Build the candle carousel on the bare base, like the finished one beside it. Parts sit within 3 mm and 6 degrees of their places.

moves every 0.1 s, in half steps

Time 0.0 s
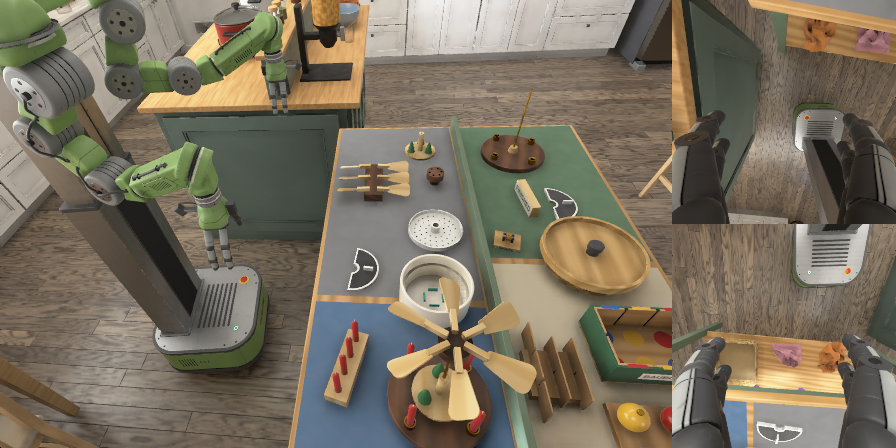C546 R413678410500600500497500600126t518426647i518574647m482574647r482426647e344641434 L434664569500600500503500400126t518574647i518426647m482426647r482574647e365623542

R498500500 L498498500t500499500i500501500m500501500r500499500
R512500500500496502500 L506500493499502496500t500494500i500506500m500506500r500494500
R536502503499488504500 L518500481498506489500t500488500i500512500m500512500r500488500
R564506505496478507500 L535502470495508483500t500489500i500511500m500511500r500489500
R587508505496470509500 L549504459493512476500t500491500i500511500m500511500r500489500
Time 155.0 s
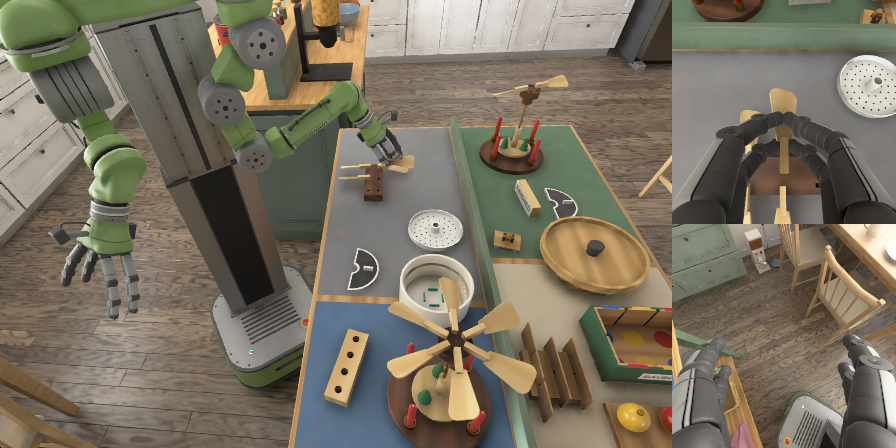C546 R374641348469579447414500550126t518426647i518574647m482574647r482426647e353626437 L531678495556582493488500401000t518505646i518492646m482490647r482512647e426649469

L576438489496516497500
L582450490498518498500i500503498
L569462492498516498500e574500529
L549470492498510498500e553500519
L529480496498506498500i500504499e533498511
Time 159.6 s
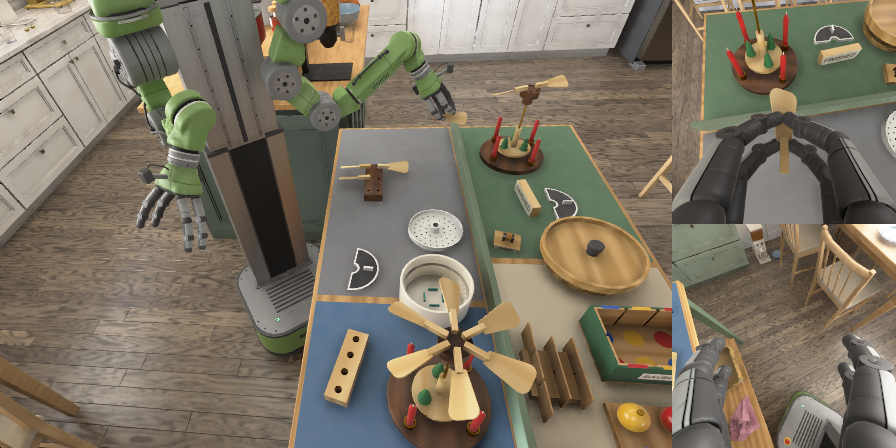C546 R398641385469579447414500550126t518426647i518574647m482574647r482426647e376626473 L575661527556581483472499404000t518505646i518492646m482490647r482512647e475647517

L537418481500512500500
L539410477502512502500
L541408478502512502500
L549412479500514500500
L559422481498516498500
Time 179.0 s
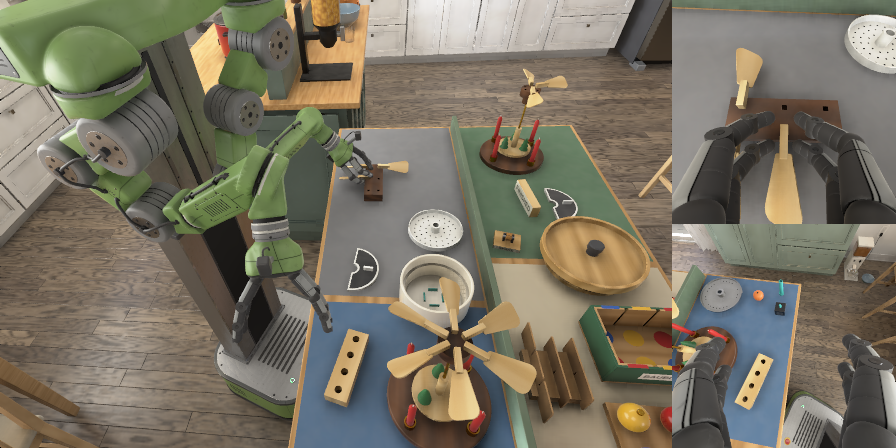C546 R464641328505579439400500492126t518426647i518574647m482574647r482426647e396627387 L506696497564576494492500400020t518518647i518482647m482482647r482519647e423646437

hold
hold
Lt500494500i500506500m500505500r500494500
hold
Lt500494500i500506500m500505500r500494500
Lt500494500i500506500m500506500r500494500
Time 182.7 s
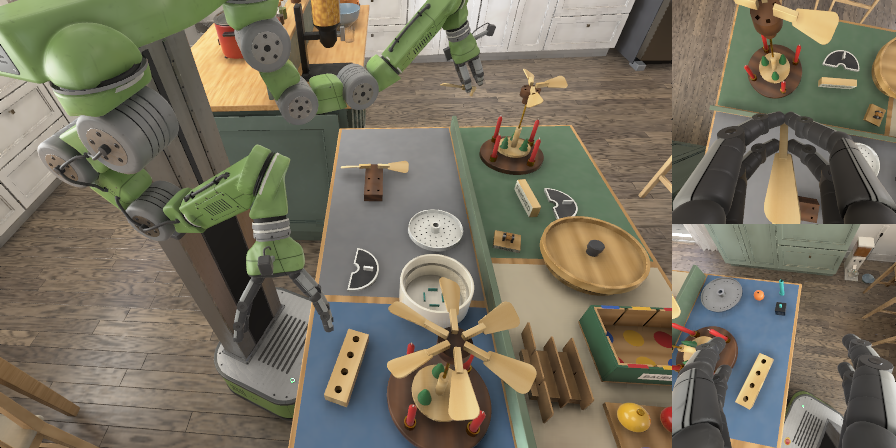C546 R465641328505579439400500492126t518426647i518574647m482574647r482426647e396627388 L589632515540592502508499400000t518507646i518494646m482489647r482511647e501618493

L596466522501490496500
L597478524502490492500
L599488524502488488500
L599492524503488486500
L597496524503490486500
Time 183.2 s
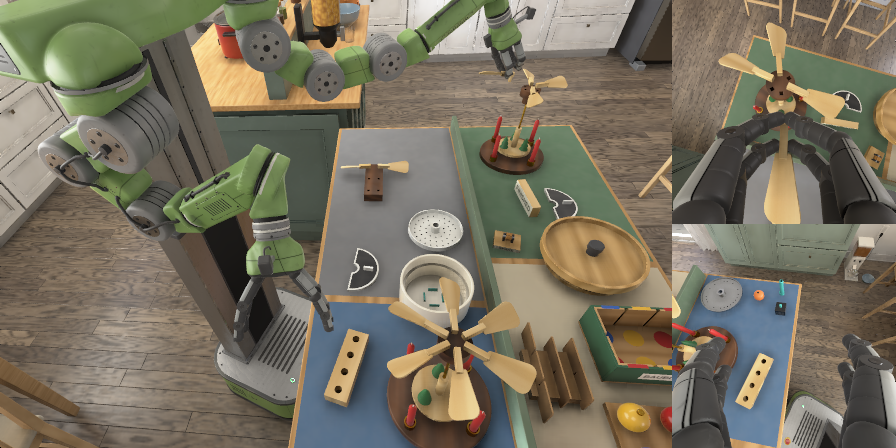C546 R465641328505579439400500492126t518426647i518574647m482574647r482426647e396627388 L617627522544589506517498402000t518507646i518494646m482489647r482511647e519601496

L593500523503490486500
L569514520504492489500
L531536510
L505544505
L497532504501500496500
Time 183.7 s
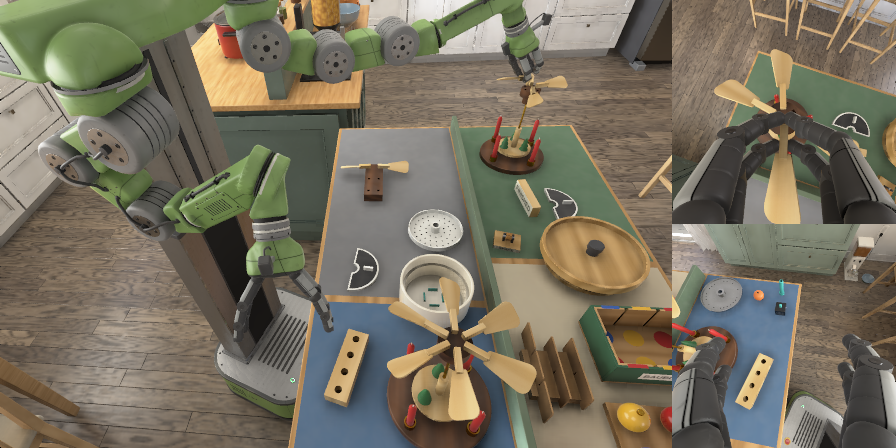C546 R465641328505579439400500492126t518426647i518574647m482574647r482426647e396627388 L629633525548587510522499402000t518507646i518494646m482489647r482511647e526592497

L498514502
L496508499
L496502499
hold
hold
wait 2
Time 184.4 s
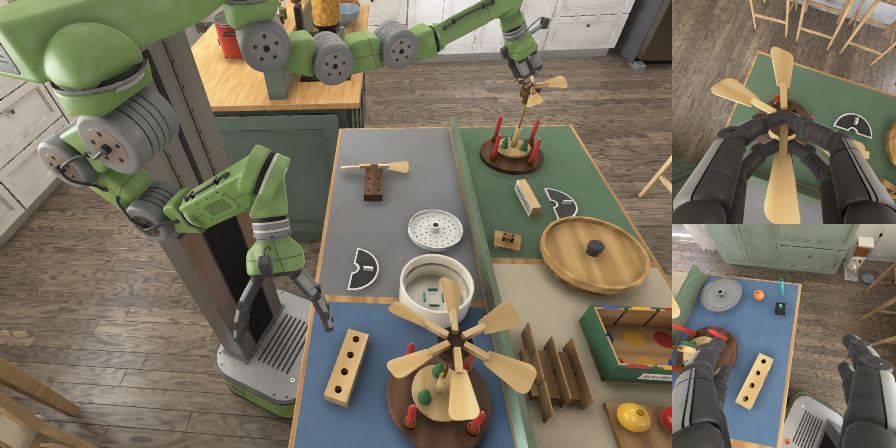C546 R465641328505579439400500492126t518426647i518574647m482574647r482426647e396627388 L629635525549586510522499402000t518507646i518494646m482489647r482511647e525594497

L494496499
L492496498
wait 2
L496496497
hold
L496496497500498500500
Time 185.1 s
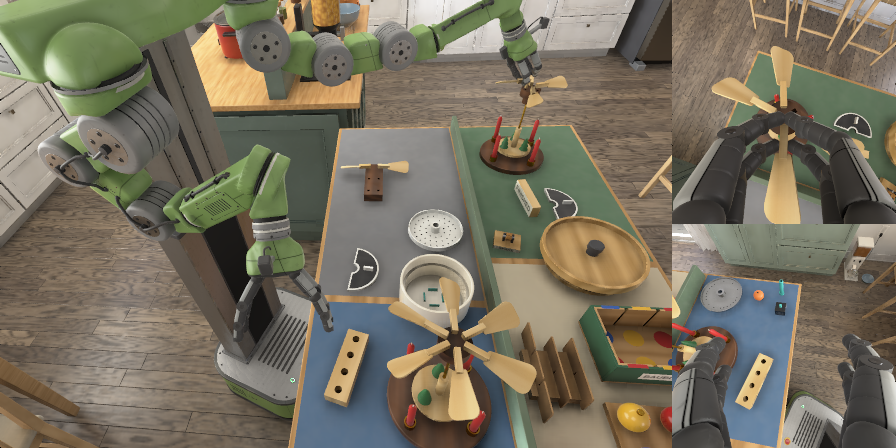C546 R465641328505579439400500492126t518426647i518574647m482574647r482426647e396627388 L629635525549586510522499402000t518507646i518494646m482489647r482511647e525595497

L496496497500494500500
L495494495502490500500
L495496495502492500500
L496496497500496500500
L496496499500498500500
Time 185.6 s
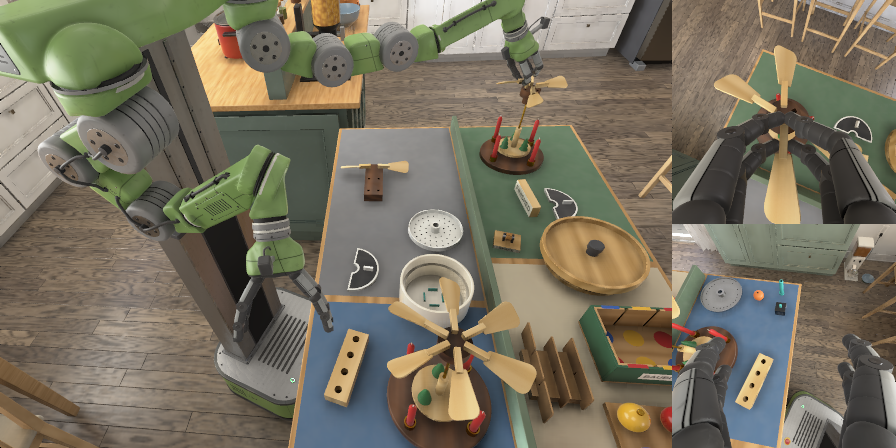C546 R465641328505579439400500492126t518426647i518574647m482574647r482426647e396627388 L629634524548587513527500404000t518507646i518494646m482489647r482511647e525595496

L496496499
hold
hold
L496500499
L498504502
L498508502
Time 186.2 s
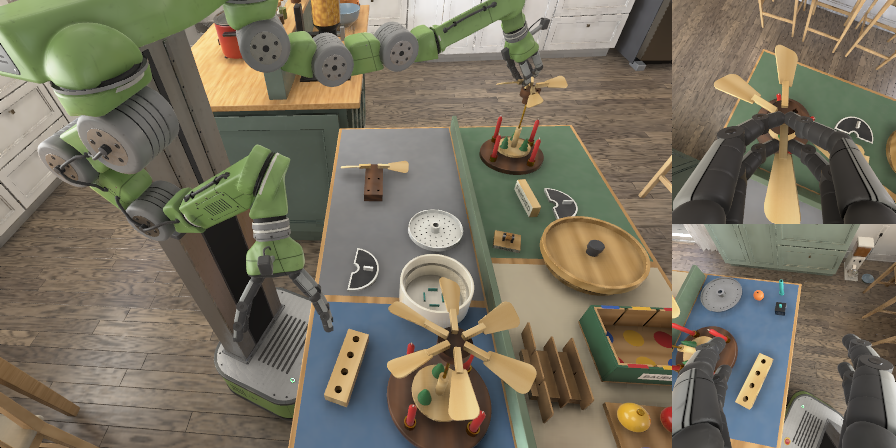C546 R465641328505579439400500492126t518426647i518574647m482574647r482426647e396627388 L629635525548587514528500404000t518507646i518494646m482489647r482511647e525595496

L496506499
L494508499
L496506499
hold
L496500497
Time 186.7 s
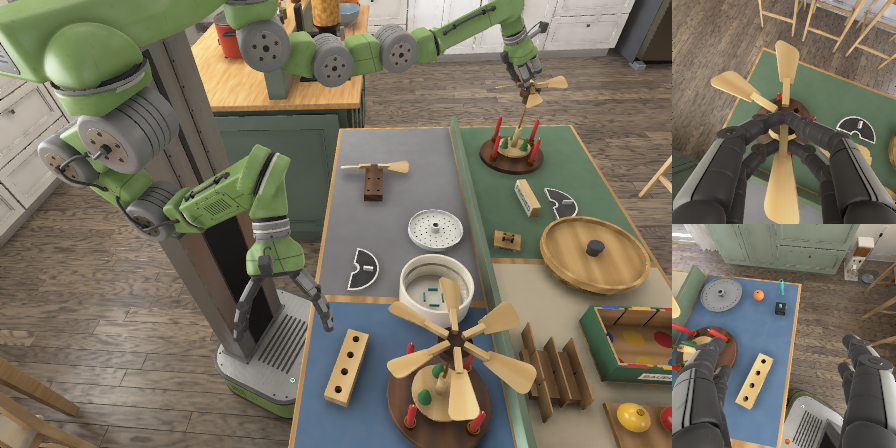C546 R465641328505579439400500492126t518426647i518574647m482574647r482426647e396627388 L629638525548587514528500404000t518507646i518494646m482489647r482511647e525596496

hold
hold
hold
L494502499
L494508499
L494514499
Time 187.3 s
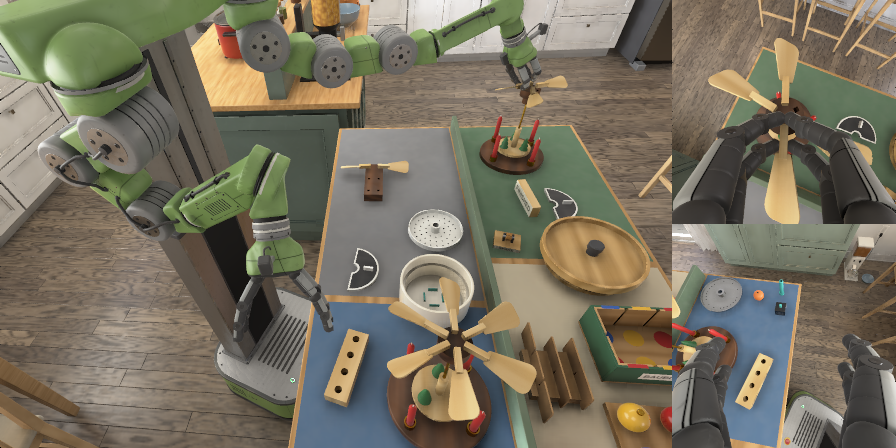C546 R465641328505579439400500492126t518426647i518574647m482574647r482426647e396627388 L629639524548587514528500404000t518507646i518494646m482489647r482511647e525597495

L496514499e498514500
hold
L496498499
hold
hold
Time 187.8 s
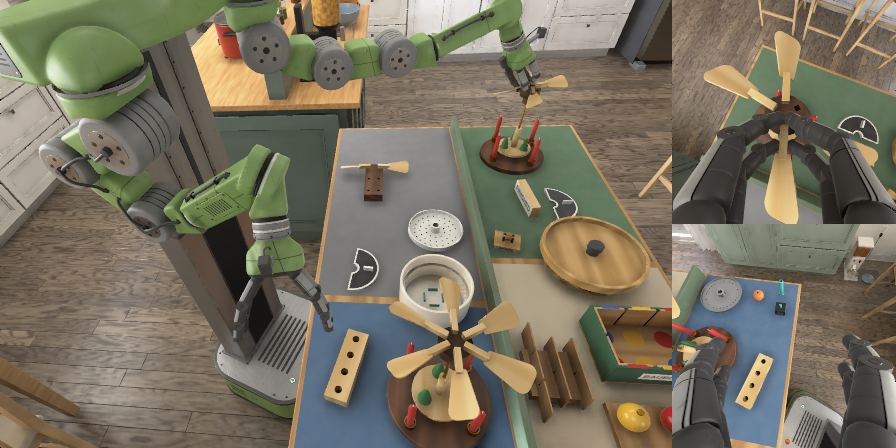C546 R465641328505579439400500492126t518426647i518574647m482574647r482426647e396627388 L629641525548587514528500404000t518507646i518494646m482489647r482511647e525599495

hold
hold
Lt500499500i500502499m500505498r500495498
Lt500503500i500497500m500501498r500499499
Lt500508500i500492500m500497499r500503499
Lt500508501i500491501m500496500r500505500
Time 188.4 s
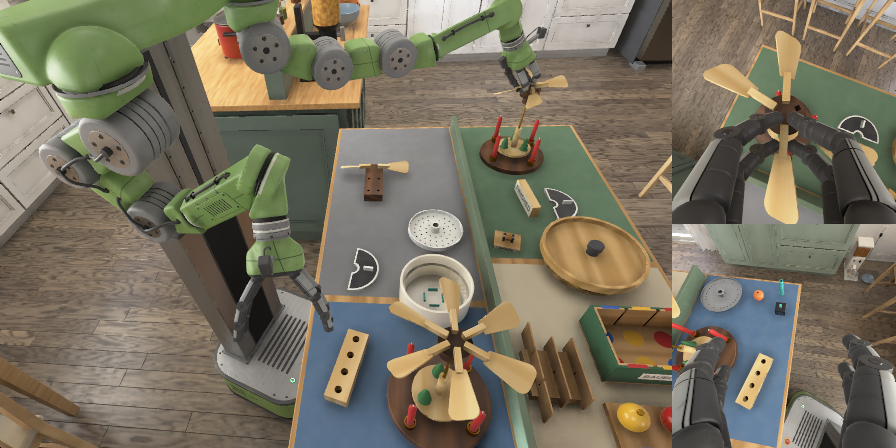C546 R465641328505579439400500492126t518426647i518574647m482574647r482426647e396627388 L629641525548587514528500404007t518512646i518489646m482487646r482512646e525599495

Lm500496500
hold
L496484497t500501500i500499500m500499500r500501500
L496462497
L484450497500500498500
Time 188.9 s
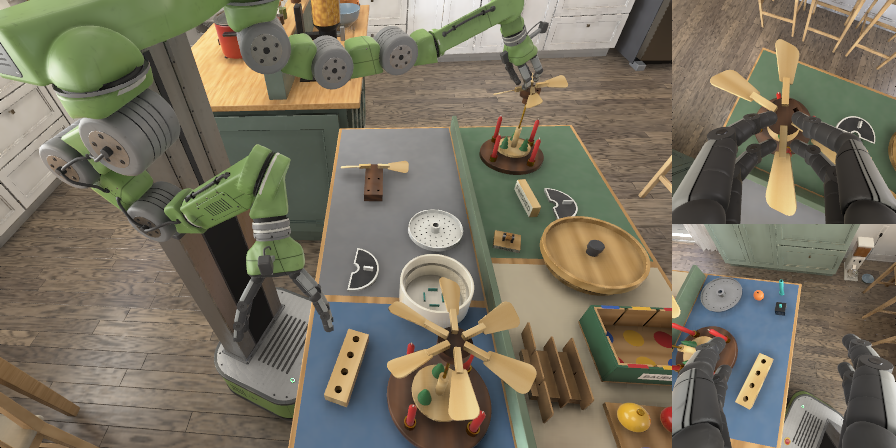C546 R465641328505579438400500492126t518426647i518574647m482574647r482426647e396627388 L629636524548586514528500404015t518516647i518485647m482484647r482516647e525597495

L462456496501502496500
L434474493501504494500
L408490489502508492500
L392502488502510492500
Re502498498 L390504488502508492500e422592492
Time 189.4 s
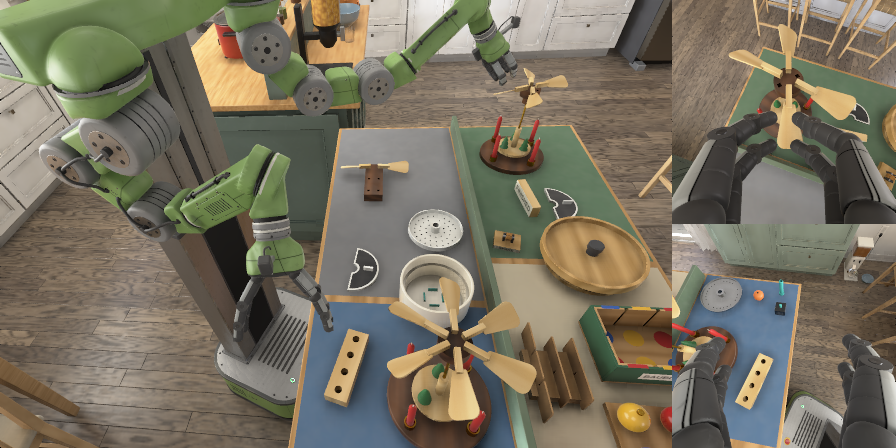C546 R465641328505579438400500492126t518426647i518574647m482574647r482426647e396627388 L607632522555582512522500402015t518516647i518485647m482484647r482516647e511616494

L390508490502510492500
L394516491501512494500
L395526493501512496500
L399534494500514500500
L401542496500514502500
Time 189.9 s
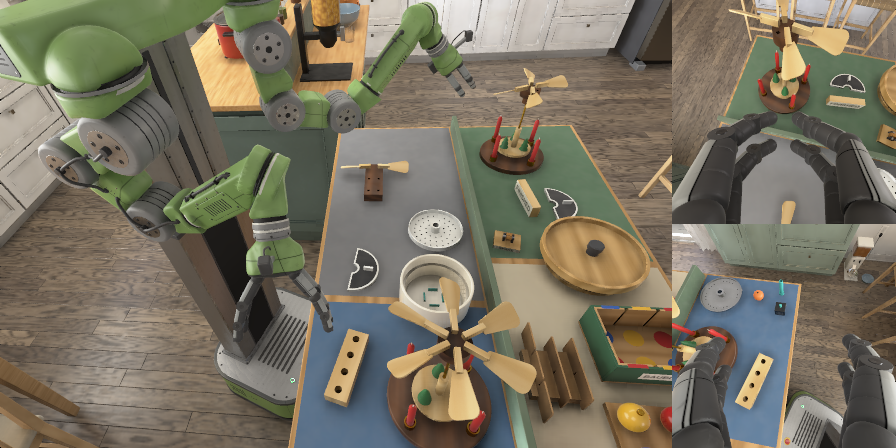C546 R465641328505579439400500492126t518426647i518574647m482574647r482426647e396627387 L579638520561579507511501401015t518516647i518485647m482484647r482516647e488635491

L402548498500516502500
L404550499498516502500
L404552499497516504500
Re500498500 L407552497500514502500e425538477
L407554493500510502500
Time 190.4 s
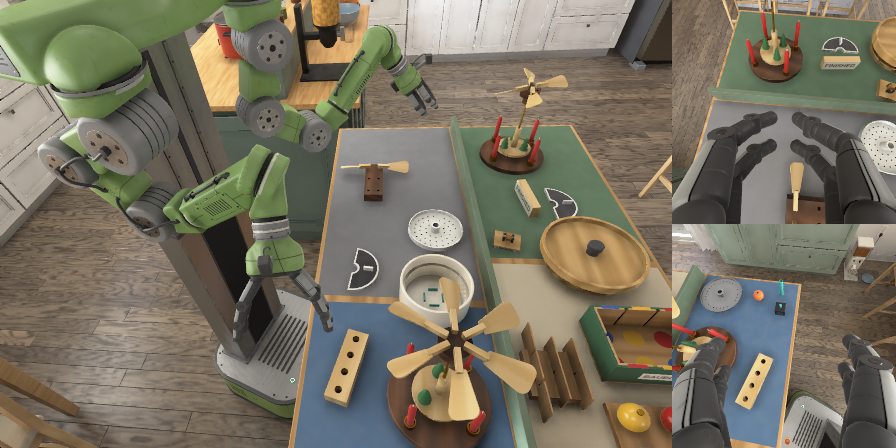C546 R465641328505579439400500492126t518426647i518574647m482574647r482426647e396627387 L554652519561579499497500400015t518516647i518485647m482484647r482516647e466646486

L408556491500508500500
L406556489500506500500
L409556487498504498500
L409556487
L409556487498502498500
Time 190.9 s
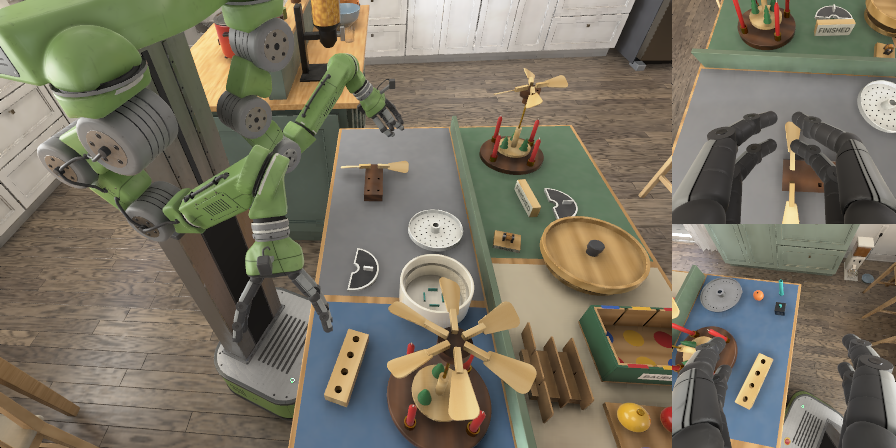C546 R464641328505579439400500492126t518426647i518574647m482574647r482426647e396627388 L529667515562578496493500400015t518516647i518485647m482484647r482516647e444652470

L411556488500502498500
L415556489500502498500
L416558489500502498500
L435556491
L460550494500502500500
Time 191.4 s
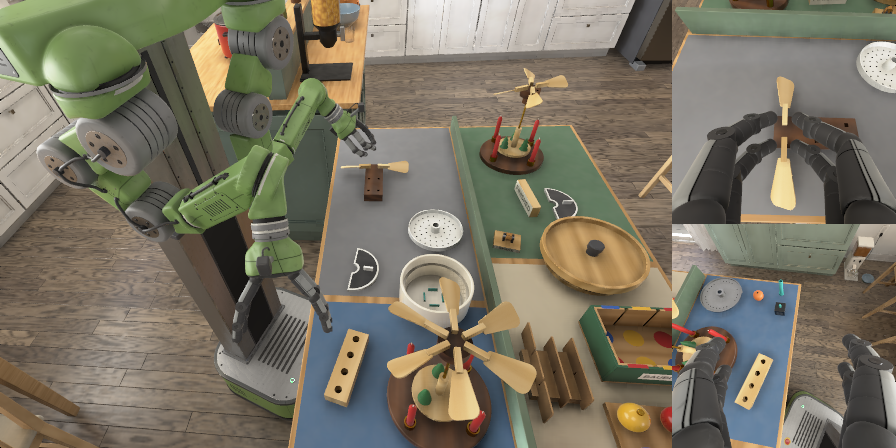C546 R464641328505579439400500492126t518426647i518574647m482574647r482426647e396627388 L508682512564577495492500400015t518516647i518485647m482484647r482516647e435651449

L480540498
L492526500
L498514502
L500506500
L500502500
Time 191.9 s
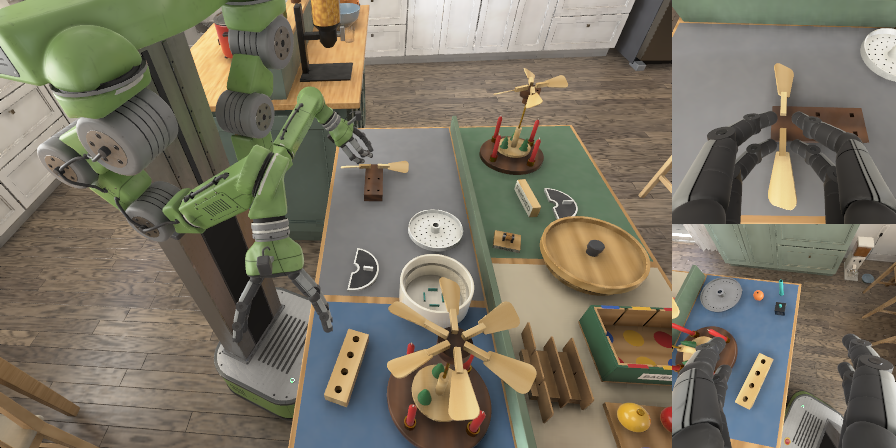C546 R464641328505579439400500492126t518426647i518574647m482574647r482426647e396627388 L507688512564577494491500400015t518516647i518485647m482484647r482516647e435651446

hold
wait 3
L502500500
L504500503
hold
L500500500
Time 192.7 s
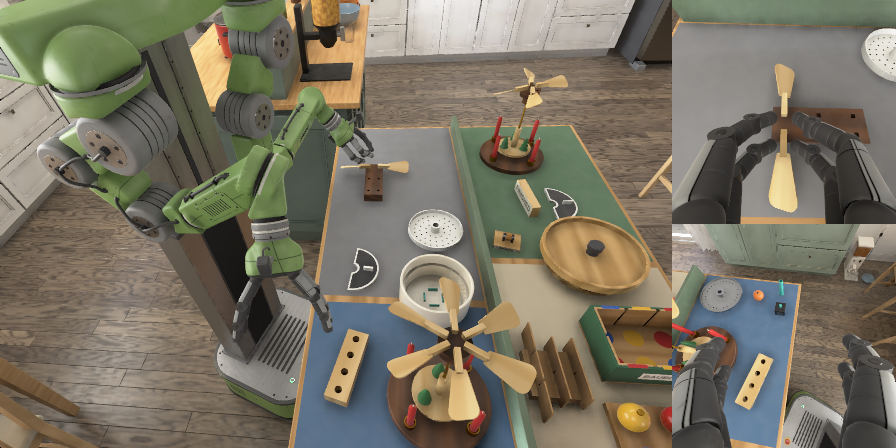C546 R464641328505579439400500492126t518426647i518574647m482574647r482426647e396627388 L507688512564577494491500400015t518516647i518485647m482484647r482516647e435651447

hold
hold
L500518500498500498500t500503500i500497500m500497500r500503500
L500534500
L500534502m500498500
L498526502
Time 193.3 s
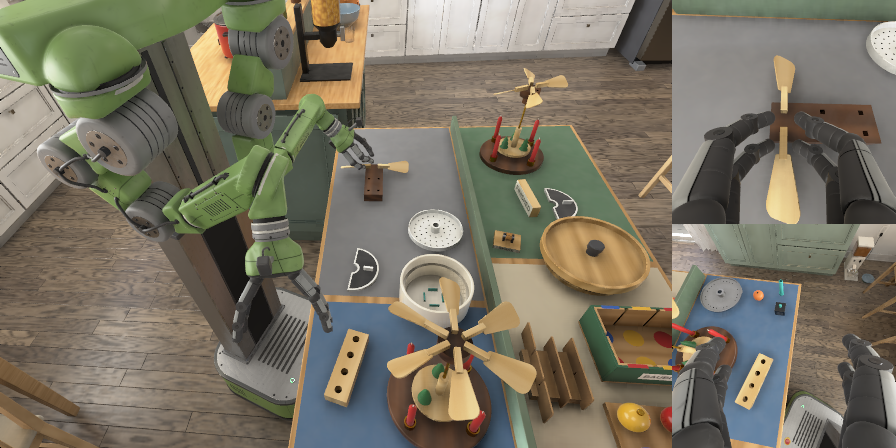C546 R464641328505579439400500492126t518426647i518574647m482574647r482426647e396627388 L507694512565576494491500400021t518519647i518482647m482482647r482518647e435652446

L498516500
L500510500
L500506500
hold
hold
Lt500497500i500503500m500503500r500497500
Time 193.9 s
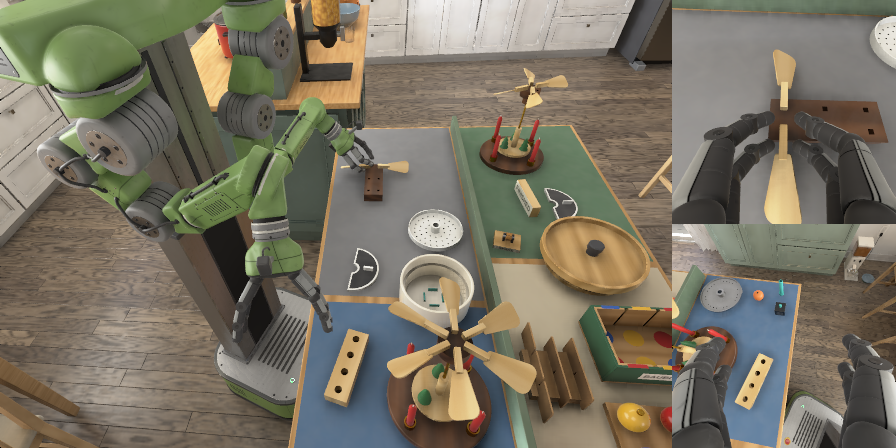C546 R464641328505579439400500492126t518426647i518574647m482574647r482426647e396627388 L507696512564576494491500400021t518519647i518482647m482482647r482519647e435652446

Lt500494500i500505500m500505500r500495500
Li500505500m500505500r500495500
Lt500494500i500505500m500505500r500495500
Lt500494500i500505500m500505500r500495500
Lt500494500i500505500m500505500r500495500
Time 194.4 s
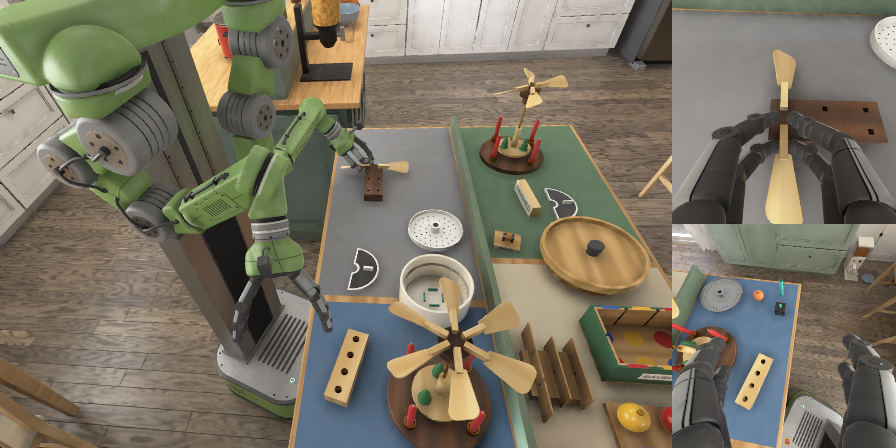C546 R464641328505579439400500492126t518426647i518574647m482574647r482426647e396627388 L507696512564576494491500400004t518509647i518489647m482488647r482512647e435652446

Lt500494500i500505500m500501500r500497500
Li500505500r500500499
Lt500499499i500502499m500504498r500496498
Lt500496498i500506497m500509497r500491497
Lt500493496i500511495m500514495r500486495
Lt500495498i500507497m500510497r500490497
Lt500498499i500504499m500507498r500494498
L498498500
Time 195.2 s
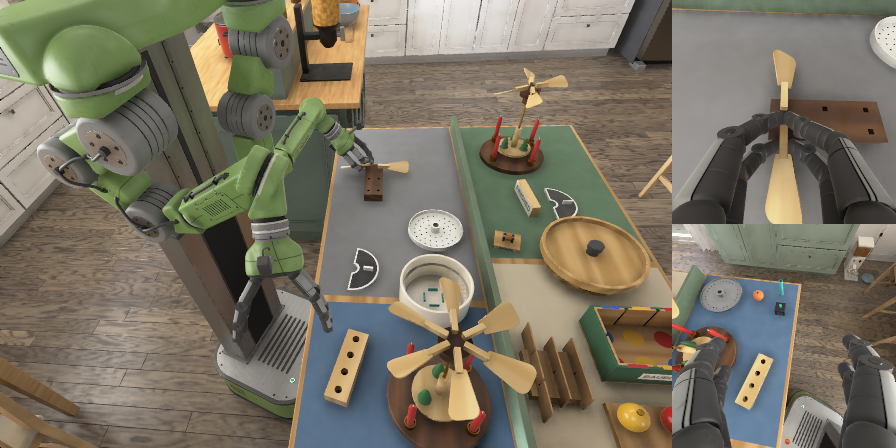C546 R464641328505579439400500492126t518426647i518574647m482574647r482426647e396627388 L507696512564576494491500400000t518505646i518493647m482489647r482511647e435652446

L500480500i500503498m500507497
L500458502
L500436502
L503424507e509500518
L512420529500500502500e521510549
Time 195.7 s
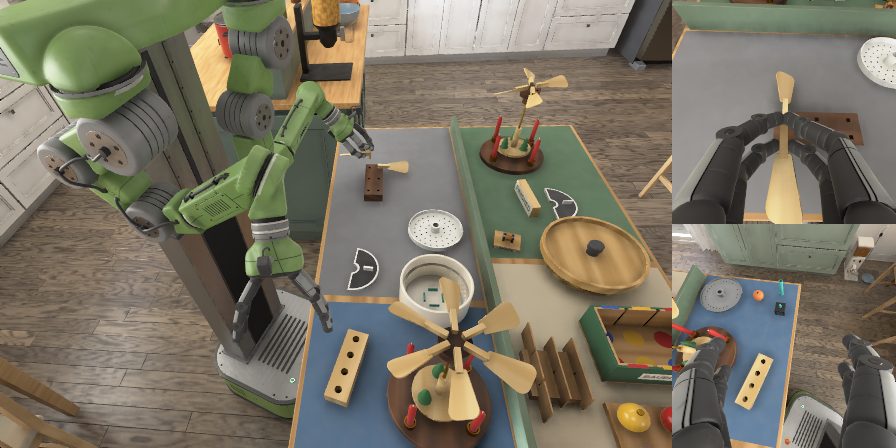C546 R464641328505579439400500492126t518426647i518574647m482574647r482426647e396627388 L508681513564576494491500400000t518505646i518492646m482489647r482511647e436651448

L526426554
L534438572499500504500
L537450581499500504500
L533460570499498504500
L524470552
